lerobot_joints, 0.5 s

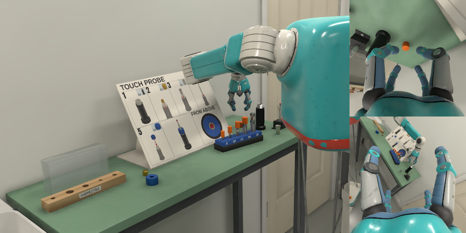R joints 16 37 20 117 -65 86 -122, 378 -257 309, 16 97 -17, 97 -19 -14, 126, tips 0 -73 123, 72 0 123, 0 72 123, -72 0 123. L joints 65 41 -58 76 65 -75 -11, 606 212 106, 31 -8 -95, -52 82 -24, 51, tips 0 32 123, 32 0 123, 0 -33 123, -32 0 123. Torso joints 516. Base. Camera -952 546 493, 97 -4 -26, -6 -100 -6
{"right_j1.pos": 15.8, "right_j2.pos": 37.4, "right_j3.pos": 19.7, "right_j4.pos": 116.7, "right_j5.pos": -65.2, "right_j6.pos": 85.6, "right_j7.pos": -122.3, "right_grip.pos": 100, "right_thumb_x.pos": 0.0, "right_thumb_y.pos": -72.6, "right_thumb_z.pos": 123.2, "right_index_x.pos": 72.4, "right_index_y.pos": 0.0, "right_index_z.pos": 123.3, "right_middle_x.pos": 0.0, "right_middle_y.pos": 72.4, "right_middle_z.pos": 123.3, "right_ring_x.pos": -72.4, "right_ring_y.pos": 0.0, "right_ring_z.pos": 123.3, "left_j1.pos": 65.4, "left_j2.pos": 41.2, "left_j3.pos": -58.1, "left_j4.pos": 76.4, "left_j5.pos": 65.4, "left_j6.pos": -75.4, "left_j7.pos": -10.6, "left_grip.pos": 41, "left_thumb_x.pos": 0.0, "left_thumb_y.pos": 32.1, "left_thumb_z.pos": 123.1, "left_index_x.pos": 32.4, "left_index_y.pos": 0.0, "left_index_z.pos": 123.2, "left_middle_x.pos": 0.0, "left_middle_y.pos": -32.5, "left_middle_z.pos": 123.3, "left_ring_x.pos": -32.4, "left_ring_y.pos": 0.0, "left_ring_z.pos": 123.3, "t1.pos": 515.6, "forward.pos": 0.0, "left.pos": 0.0, "turn_left.pos": 0.0}

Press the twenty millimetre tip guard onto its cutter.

{"right_j1.pos": 15.8, "right_j2.pos": 37.4, "right_j3.pos": 19.7, "right_j4.pos": 116.7, "right_j5.pos": -65.1, "right_j6.pos": 85.6, "right_j7.pos": -122.4, "right_grip.pos": 100, "right_thumb_x.pos": 0.0, "right_thumb_y.pos": -72.5, "right_thumb_z.pos": 123.2, "right_index_x.pos": 72.3, "right_index_y.pos": 0.0, "right_index_z.pos": 123.3, "right_middle_x.pos": 0.0, "right_middle_y.pos": 72.3, "right_middle_z.pos": 123.3, "right_ring_x.pos": -72.3, "right_ring_y.pos": 0.0, "right_ring_z.pos": 123.3, "left_j1.pos": 63.8, "left_j2.pos": 34.1, "left_j3.pos": -59.5, "left_j4.pos": 62.4, "left_j5.pos": 64.6, "left_j6.pos": -65.5, "left_j7.pos": -25.4, "left_grip.pos": 41, "left_thumb_x.pos": 0.0, "left_thumb_y.pos": 32.2, "left_thumb_z.pos": 123.1, "left_index_x.pos": 32.9, "left_index_y.pos": 0.0, "left_index_z.pos": 122.6, "left_middle_x.pos": 0.0, "left_middle_y.pos": -32.7, "left_middle_z.pos": 123.8, "left_ring_x.pos": -32.0, "left_ring_y.pos": 0.0, "left_ring_z.pos": 123.6, "t1.pos": 515.6, "forward.pos": -0.2, "left.pos": 0.0, "turn_left.pos": 0.0}
